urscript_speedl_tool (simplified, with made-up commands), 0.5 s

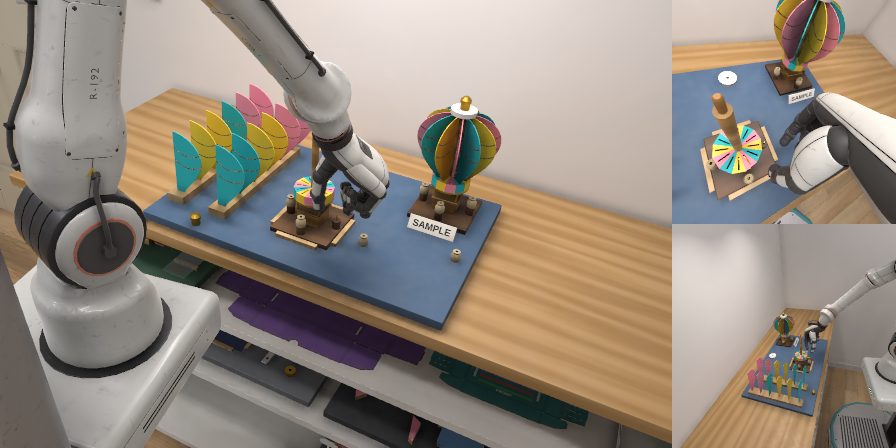R 32 644 940, -31 94 17, 93 26 27, 22, tips 21 36 176, 22 97 178, 9 62 105, -14 57 94, -30 55 84. Base. Camera 1613, 3 59 81, 100 -5 0

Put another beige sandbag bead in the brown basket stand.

speedl(in_tool([-0.012, 0.053, -0.003, 0.04, 0.00, -0.42]), a=5)
rq_move(215)
set_thumb([0.000, 0.000, 0.000])
set_index([0.000, 0.000, 0.000])
set_middle([0.000, 0.000, 0.000])
set_ring([0.000, 0.000, 0.000])
set_little([0.000, 0.000, 0.000])
set_base([0.000, 0.000, 0.000])
